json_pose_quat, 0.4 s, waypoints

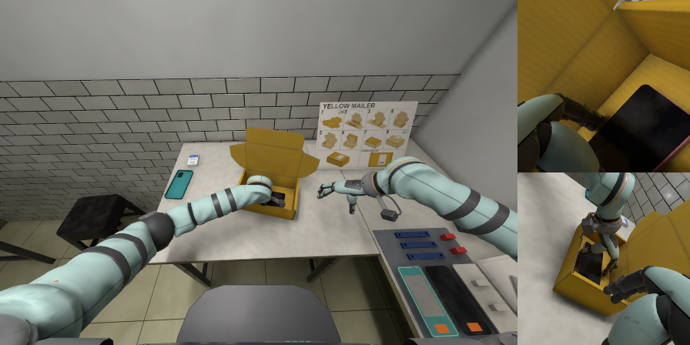R 377 -238 1004, 0 0 -100, 58 82 0, 81, tips 13 -10 103, 18 89 104, 3 89 105. L 493 -35 865, 0 0 -100, -97 23 0, 81, tips 12 11 103, 18 -88 105, 3 -90 105. Base. Head 0 46. Camera 95 -2 1465, 66 0 -75, 0 -100 0
{"right": {"position": [0.377, -0.238, 1.004], "rotation": [0.001, -0.302, -0.953, 0.000], "gripper": 0.081, "thumb": [0.013, -0.010, 0.103], "index": [0.018, 0.089, 0.104], "middle": [0.003, 0.089, 0.105]}, "left": {"position": [0.493, -0.035, 0.865], "rotation": [0.002, -0.621, 0.784, 0.001], "gripper": 0.081, "thumb": [0.012, 0.011, 0.103], "index": [0.018, -0.088, 0.105], "middle": [0.003, -0.090, 0.105]}, "base": [0.000, 0.000, 0.000], "head": [0.000, 0.801]}

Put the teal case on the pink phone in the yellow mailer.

{"right": {"thumb": [0.013, -0.011, 0.104], "index": [0.018, 0.090, 0.104], "middle": [0.003, 0.090, 0.105]}, "left": {"position": [0.491, -0.027, 0.953], "rotation": [-0.002, -0.612, 0.791, -0.001], "index": [0.018, -0.089, 0.105]}}
